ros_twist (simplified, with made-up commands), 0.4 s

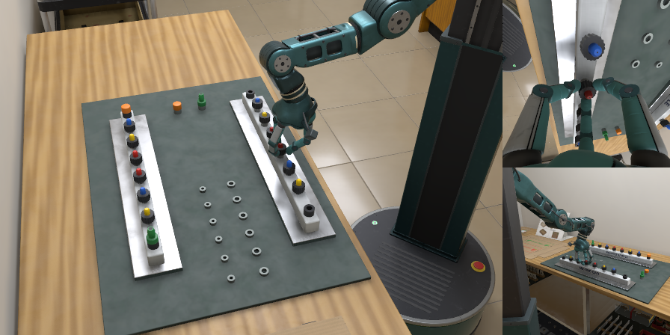R 472 -307 943, 8 -20 -98, 39 -89 22, 23, tips 0 -18 152, 18 10 152, -18 10 152. Base. Camera 1406 199 1804, -64 -40 -66, -54 84 0

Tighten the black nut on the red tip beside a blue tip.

twist: {linear: {x: 0.003, y: 0.000, z: 0.000}, angular: {x: 0.09, y: 0.00, z: -2.19}}
gripper: {position: 0.008}
thumb: {thumb_x: 0.000, thumb_y: 0.000, thumb_z: 0.000}
index: {index_x: 0.000, index_y: 0.000, index_z: 0.000}
middle: {middle_x: 0.000, middle_y: 0.000, middle_z: 0.000}
cmd_vel: {linear: {x: 0.000, y: 0.000}, angular: {z: 0.000}}
